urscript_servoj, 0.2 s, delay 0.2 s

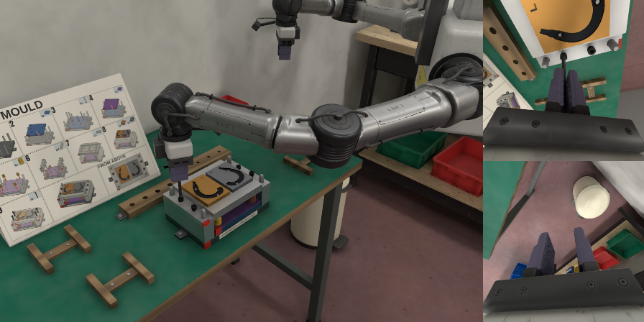R joints 86 44 -75 103 90 -102 43, 521 -217 187, 0 0 -100, 27 -96 0, 31. L joints 86 46 -74 49 78 -98 -147, 648 504 159, 1 1 -100, -52 85 0, 6. Torso joints 266. Base. Camera 321 1276 754, 19 -81 -56, -97 -23 1
servoj([1.4949, 0.7683, -1.3062, 1.8018, 1.5674, -1.7887, 0.7576]) # right
rq_move(172) # right
servoj([1.4965, 0.8018, -1.2832, 0.8556, 1.3679, -1.7024, -2.5642]) # left
rq_move(240) # left
set_torso([0.266])
set_base([0.000, 0.000, 0.0000])

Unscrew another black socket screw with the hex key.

servoj([1.4930, 0.7683, -1.3073, 1.8022, 1.5658, -1.7865, 0.7577]) # right
servoj([1.5078, 0.8082, -1.3278, 0.8598, 1.4002, -1.6800, -2.6454]) # left
rq_move(255) # left
set_torso([0.267])
set_base([0.000, 0.000, 0.0004])
